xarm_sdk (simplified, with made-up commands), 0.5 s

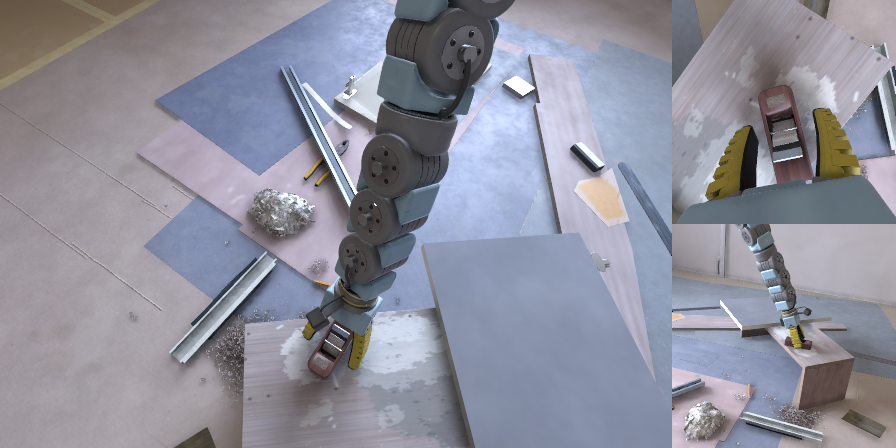R 429 -362 237, 33 -28 -90, -65 -76 0, 70. Base. Camera 588 -409 902, -52 12 -85, 14 99 5
arm.set_servo_cartesian([429.4, -361.6, 237.3, -179.8, -25.9, -40.7])
arm.set_gripper_position(650)
base.move(0.0, 0.0, 0.0)

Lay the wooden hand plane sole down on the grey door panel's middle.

arm.set_servo_cartesian([429.5, -360.7, 236.7, -180.0, -25.9, -40.6])
arm.set_gripper_position(237)
base.move(-0.1, -0.1, 0.0)
